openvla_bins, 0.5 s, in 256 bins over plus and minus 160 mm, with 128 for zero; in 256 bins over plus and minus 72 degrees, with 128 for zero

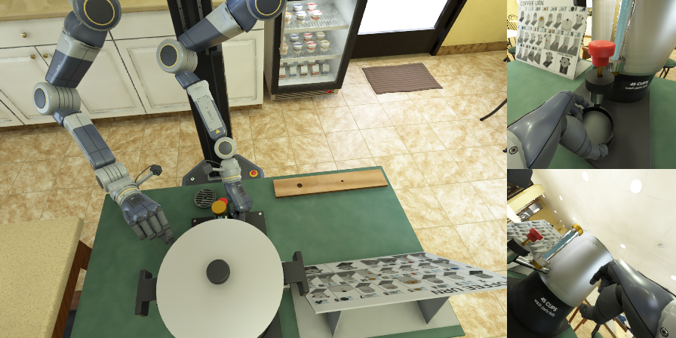R -209 173 647, 48 87 11, 52 -18 -84, 27, tips 15 18 124, 15 76 125, 6 43 74, -10 40 66, -22 39 60. L -78 172 822, -36 85 38, -78 -50 38, 53, tips 16 -1 124, 15 -95 126, 6 -45 63, -10 -43 56, -22 -42 51. Base. Camera 807, -2 -59 -81

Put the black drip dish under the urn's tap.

128 128 128 128 128 128 70 128 128 128 128 128 128 128 128 128 128 128 128 128 128 128 128 134 134 128 128 128 100 127 128 127 128 128 128 128 128 128 128 128 128 128 128 128 128 128 128
